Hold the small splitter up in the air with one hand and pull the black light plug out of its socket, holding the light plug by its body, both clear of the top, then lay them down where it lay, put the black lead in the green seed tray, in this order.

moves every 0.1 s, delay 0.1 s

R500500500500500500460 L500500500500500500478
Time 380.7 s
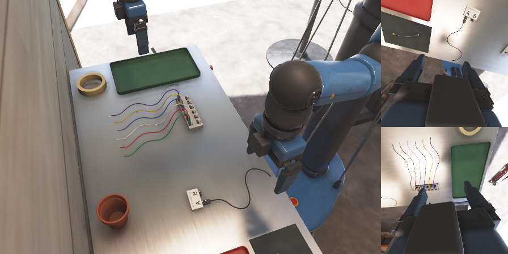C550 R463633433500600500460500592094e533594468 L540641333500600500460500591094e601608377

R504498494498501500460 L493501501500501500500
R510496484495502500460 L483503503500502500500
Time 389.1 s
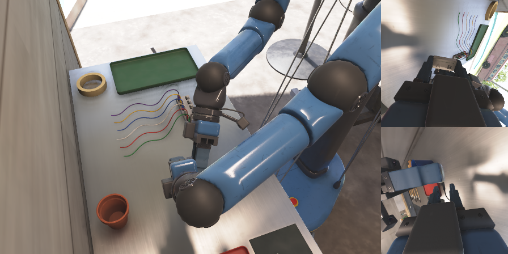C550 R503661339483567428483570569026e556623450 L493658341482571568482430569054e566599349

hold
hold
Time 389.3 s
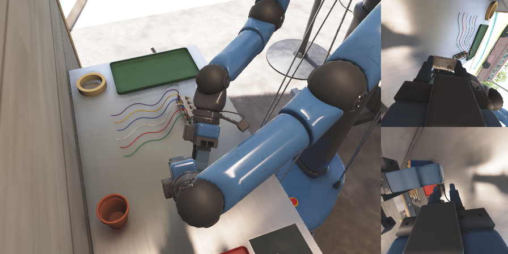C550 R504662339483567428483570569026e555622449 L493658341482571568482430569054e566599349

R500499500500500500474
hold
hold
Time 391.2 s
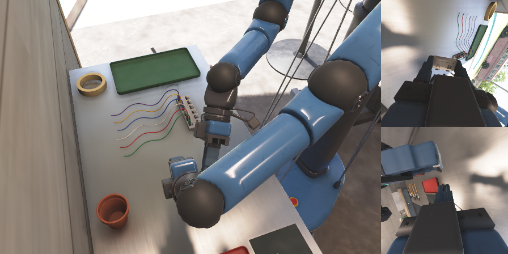C550 R510662340483567428483570569004e559625452 L493658341481571568481429568054e566599349

hold
R500500506502499501500 L502504500496500499500
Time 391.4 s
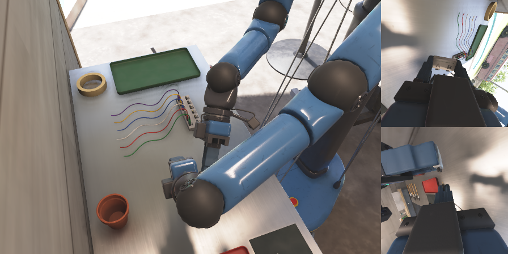C550 R510662340483567428483570569004e559625452 L493658341481571568481429568054e566599349

R501500512505497502500 L504508500492500498500
R501500516508496502500 L505511500489500497500
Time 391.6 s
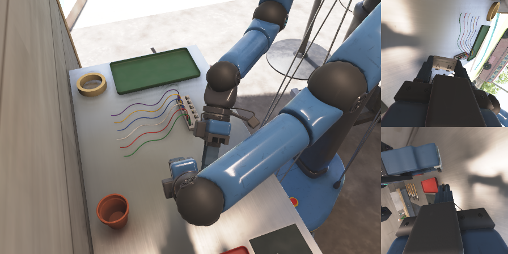C550 R510662342483569429481568571004e559625453 L494660341482574565481432571054e567600349

R501500518509495502500 L506512499486500496500
R501501520510495502500 L507514498484501495500
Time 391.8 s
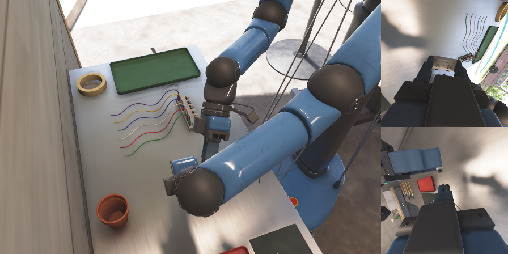C550 R510662346485573433478563574004e559626454 L495662341484580558479440577054e568604352

R500501522511495503500 L507515498483500495500
R500501522511495503500 L507515497483500496500
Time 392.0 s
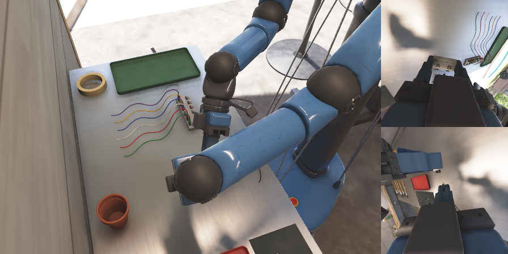C550 R510662350486577438474557578004e559626454 L496665341487587548477450584054e570608356

R500501521511494502500 L508515498483500496500
R500500520510494502500 L508514498483500495500
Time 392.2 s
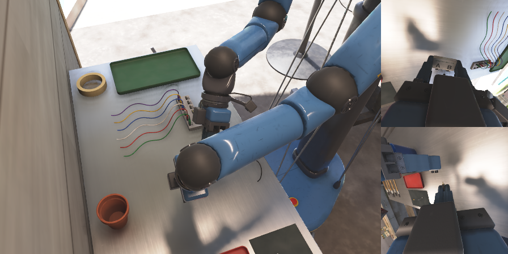C550 R510663355486582444469550581004e559627455 L498669340490593536476462589054e571611360

R500500519509495503500 L508514497483500495500
R501501517508496502500 L508514497483500496500
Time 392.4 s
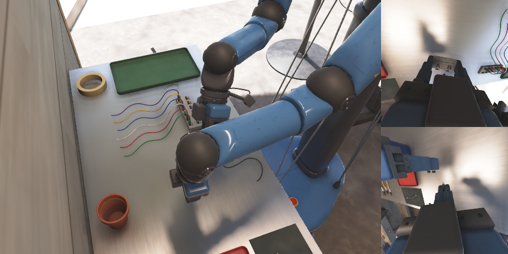C550 R510663359487585450465544583004e559627456 L500672339494597524474475593054e573614363

R501500513507497502500 L507514498484500496500
R500500510505498502500 L505519498487500496500
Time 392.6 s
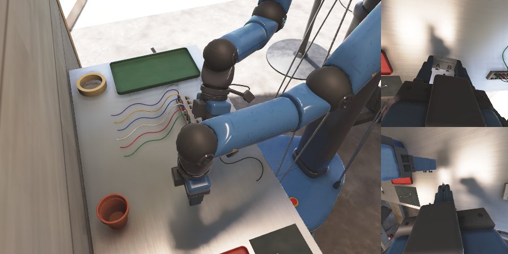C550 R510663363487588454462538584004e559627456 L501675339497599511474488596054e574617367

R500500506503498501500 L504524498491500497500
R500500503502499500500 L503522499
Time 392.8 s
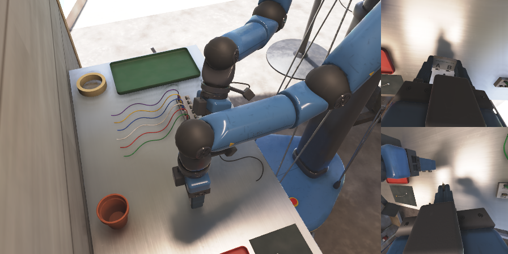C550 R510663365487589457460535585004e560627456 L502680338500600503474498596054e575618370

L501515500499500500514
L500508500
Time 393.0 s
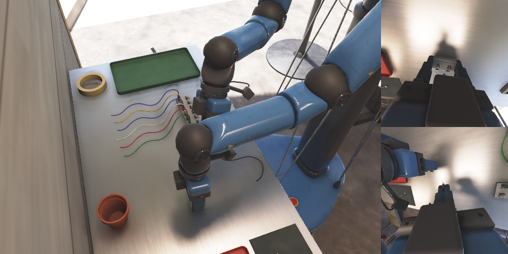C550 R510663365487590458459534585004e559627456 L503684338500600500474500596054e575619371

hold
hold
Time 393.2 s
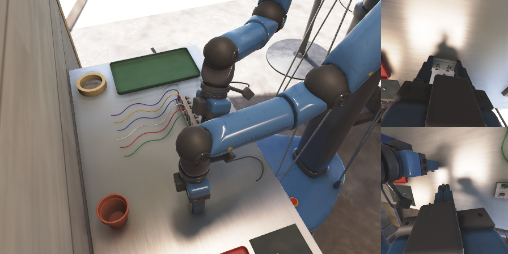C550 R510663365487590458459534585004e559627456 L503686338500600500474500596054e575619371

hold
hold
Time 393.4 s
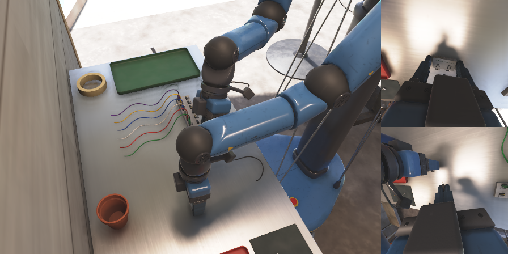C550 R510663365487590458459534585004e559627456 L503685338500600500474500596068e575619371

L500497500
R501501498501499500500 L500485500
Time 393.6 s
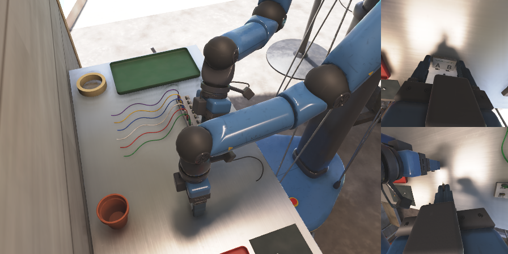C550 R510663365487590458460534585004e559627456 L503685338500600500474500596068e575619371

R502504495503498501500 L501472499
R503506492505497502500 L503462494
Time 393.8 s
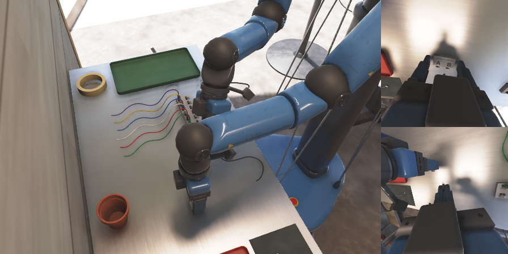C550 R510663365487590459459533585004e559627456 L503681338500600500474500596068e575619371

R503509489507497502500 L505458487499500501508
R504512485509496502500 L510462474499499501500
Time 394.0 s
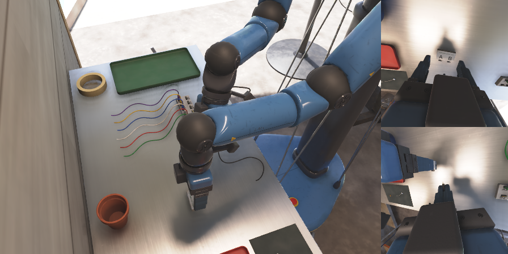C550 R511665363487592463456528585004e559626453 L503672336500600500474500596068e576619371

R505514482510495503500 L514470464499499501514
R506515480511494503500 L516476458499499501500
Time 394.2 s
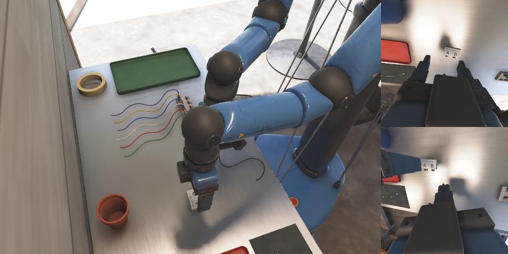C550 R512668359486594469453521586004e558623449 L506664330499600499473501596076e576619368

R506516479512493503500 L517479456499499501506
R505518481511494503500 L517480455499498501500
